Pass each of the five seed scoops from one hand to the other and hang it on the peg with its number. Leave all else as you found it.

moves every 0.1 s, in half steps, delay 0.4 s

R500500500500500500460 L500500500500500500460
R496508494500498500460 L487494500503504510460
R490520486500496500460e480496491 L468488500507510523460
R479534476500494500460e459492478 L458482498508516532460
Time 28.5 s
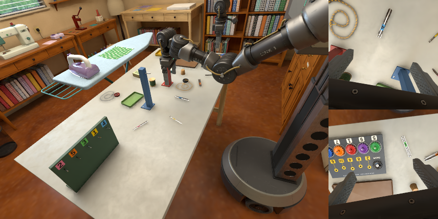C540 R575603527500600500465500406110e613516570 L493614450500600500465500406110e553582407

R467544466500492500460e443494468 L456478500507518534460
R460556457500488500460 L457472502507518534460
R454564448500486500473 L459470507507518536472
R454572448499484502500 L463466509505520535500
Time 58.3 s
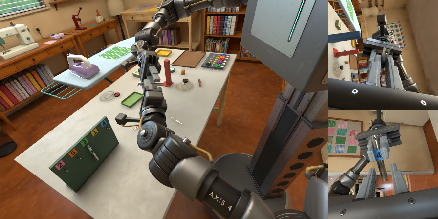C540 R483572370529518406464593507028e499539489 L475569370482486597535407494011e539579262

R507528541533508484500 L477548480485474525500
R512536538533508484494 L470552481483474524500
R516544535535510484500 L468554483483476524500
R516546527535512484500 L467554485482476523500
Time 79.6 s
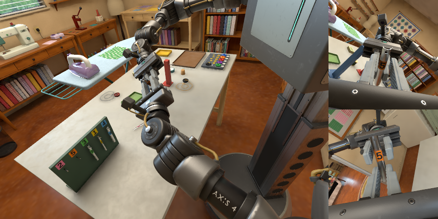C540 R482574370525524406418557493013e500541489 L476567370480487597582443509014e539576259

hold
R500500500500500500517
hold
hold
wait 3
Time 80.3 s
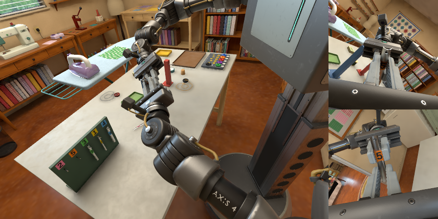C540 R482574370525524406418557493018e500541489 L476567370480487597582443509013e539576259

R498500506 L498504493
R494498519 L494510479
R487502532507502498500 L487522464499498502500
R481512544522504497500 L476534454496492505500
R472528550535504497500e495444509 L461546447491482508500
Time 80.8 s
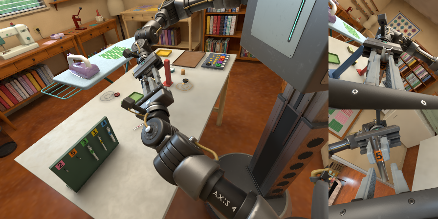C540 R481574370525524406418557493030e500541489 L476568370480487597582443509013e539576259

R464542551539504496500e489442496 L449556440488474511500
R460554550539506496494 L440562435485468512500
R460562543539508496500 L437566438483468513500
R462568538539508496500 L433564441483468513500
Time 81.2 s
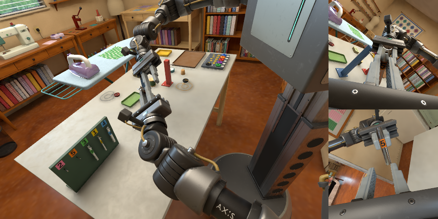C540 R477577379524536410419558502030e500534492 L471574361474489596583446516013e542575255

R465572535539508498500 L432566445482468511500
R466574531539510498500 L430566446480468510500
R467576529540512499500 L429566448480470510500
R470576526540512501500 L428564450480470510500
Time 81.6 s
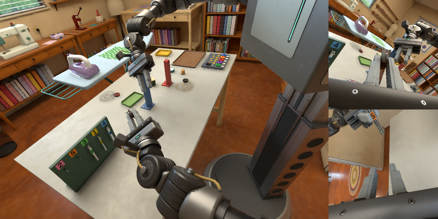C540 R470588387521557420421558520024e498528490 L460586349457495590582456537013e545576254

R471578522540512501500 L423564453478470509500
R474578521537512502500 L421562460476470509500
R477580518537514502500 L415560465474470508500
R482582517539514505500 L420554475475470506500
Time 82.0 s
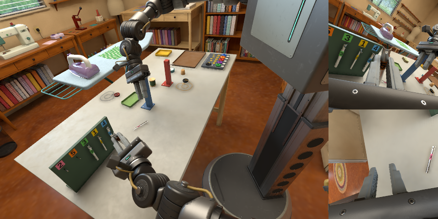C540 R462606394516579440424549544024e492525478 L443602336436504577573470562013e544579257

R484582516539514505500 L427544486475472506500
R489574515536514506500 L441530495477474505500
R492564512536516506500 L454516503482480502500
R495548509537516508500 L473508506489486501500
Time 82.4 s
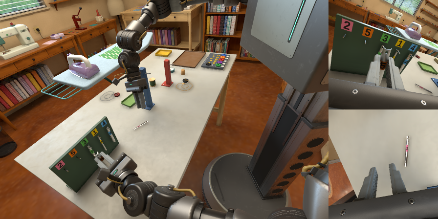C540 R458620398511591459428536560024e489527469 L428613329423511563561485578013e539582264

R497536508537516508500 L488502504
R500522506529512508500
R499510502
hold
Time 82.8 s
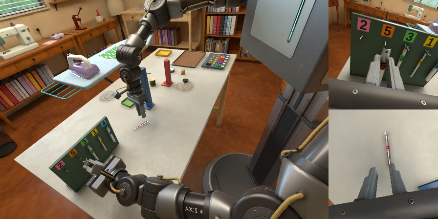C540 R455635401504599484435515574024e487532454 L417619328414517548548499588013e533583274

hold
hold
hold
R501514498500500500496 L485502506
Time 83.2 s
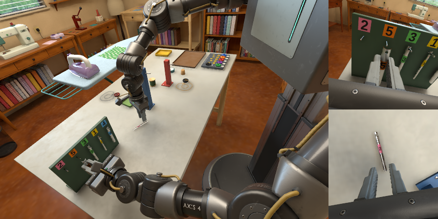C540 R455639402500600500440500580024e487535442 L416619328413517546546500589013e532583276

R499530497 L472504514
R498540499 L470506519
R498536499 L478506514498500499500
R498526499 L484502509
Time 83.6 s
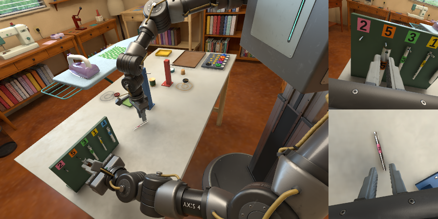C540 R455640402500600500440500580024e487535441 L415619329413517546546500589013e531583277

R501516498 L488500504
L492502506
L492502506
L492502506
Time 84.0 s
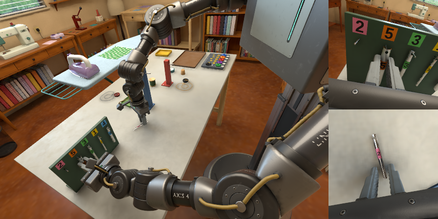C540 R454647402500600500440500580020e488540439 L410620332413517546547500588013e527582283

L494502504
R500502500 L497500501
hold
hold
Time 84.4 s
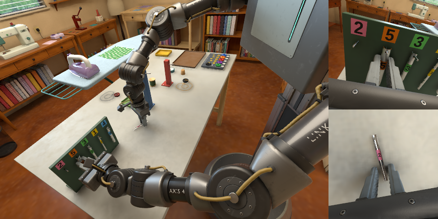C540 R454648401500600500440500580020e488542438 L408621333413517546547500588013e525581286

R500502500500500500480 L500500500500500500517
hold
hold
hold
hold
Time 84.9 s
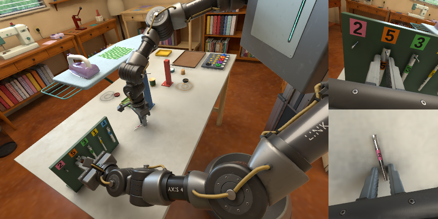C540 R454648401500600500440500580020e488542438 L408621333413517546547500588013e524581287

hold
R500494500 L508498496
R500482500 L522494491
R501464498492496497500 L541486486502502501500
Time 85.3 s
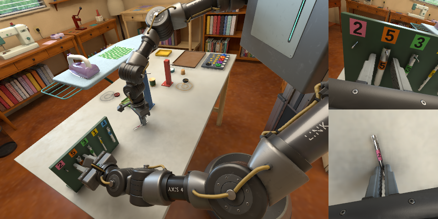C540 R454648401500600500440500580007e488542438 L408621333413517546547500588030e524581287

R507448492479490495500e490458554 L558476490509508499500
R511436487468486493500 L573464497515516499500
R514426484465486492500 L583452511520522496500
R518422479463486492500 L587444523525528496494
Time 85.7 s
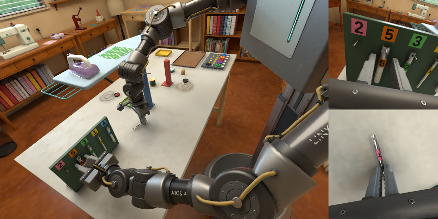C540 R454645401500600498439502579007e488539440 L412619331413517546547500588030e528583281

R522420474462484493500 L586438533527530494500
R526420469461484495500 L584434539525530494500
R529422465461486495500 L580434544524530491500
R531424464461486495500 L579432548524532491500
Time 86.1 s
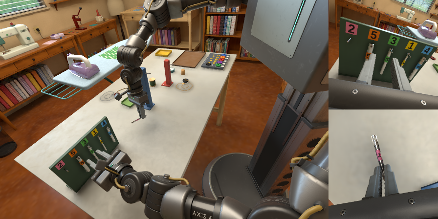C540 R457630398506597475432523570007e487530456 L429610333421512560558487580027e538582266

R534426463461486497500 L576432549524532491500
R536426462460488499500 L576432549522532491500
R537428460462488500500 L576430549521532488500
R539428459462488500500 L576430549521534488500
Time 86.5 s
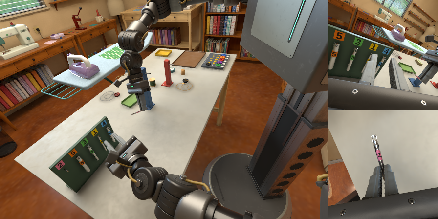C540 R463614391513586451426541553007e489526470 L445597342436504576572470563024e544579257

R538430458462490500500 L577432547518534489500
R537430460460490501500 L573438540517534489500
R536426462460490501500e517518531 L565446533517534487500e489484494
R534430467461492504500e514522526 L555458525515530488500
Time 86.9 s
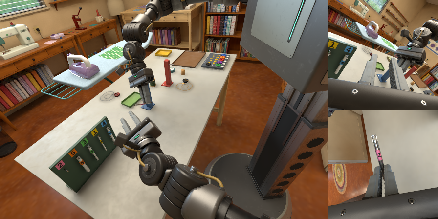C540 R470598382518570431422553533007e493527480 L461582352454496589581456540024e545576253

R527438471461494504500e517528525 L540468518511524491500
R520448477459494503500 L526480511506516494500
R514458484461494504500 L511492506
R509474492469496504500 L502498501
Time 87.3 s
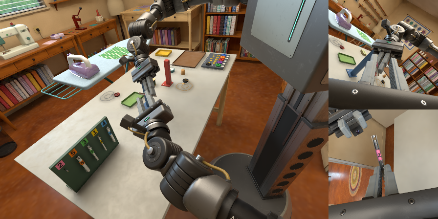C540 R478583374522549416420558512007e496531486 L475571359475488596583446515024e544573252

hold
R501498498
hold
hold
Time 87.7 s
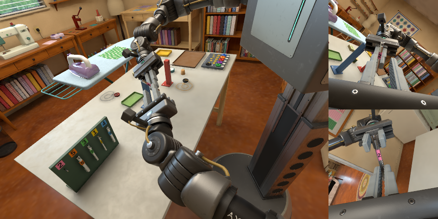C540 R481575371525528407418557495007e499537489 L478569360481486597582443508024e543573252

hold
L496498518500498500496
R502500501498500499500 L493494533498496499500
L492492542
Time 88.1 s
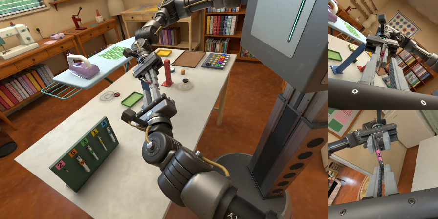C540 R481574371525524406418556493007e500540490 L478569360481486597582443508024e543573252

R499500502 L492494535498496499500
L495496528
L497496516498498499500
L499498508
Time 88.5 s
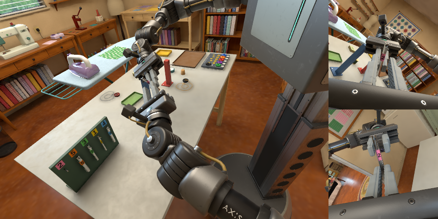C540 R482574371525523406418557492007e500540490 L477568366479487597582443510020e541574255

L499500502
hold
L501500498500500500480
hold
